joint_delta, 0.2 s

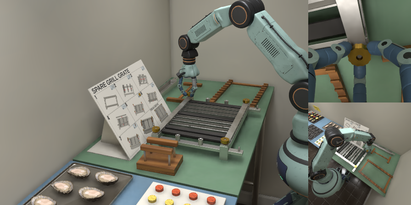R joints 40 32 83 7 58 14, 415 -362 80, -1 0 -100, 53 -85 -1, 23, tips 0 -20 146, 17 9 147, -17 10 146. Torso joints 230. Base. Camera 328 1188 664, 16 -91 -38, -99 -15 -4

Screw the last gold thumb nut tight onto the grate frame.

R501497505503494770486t500513494i482491490m518489490 B500500500
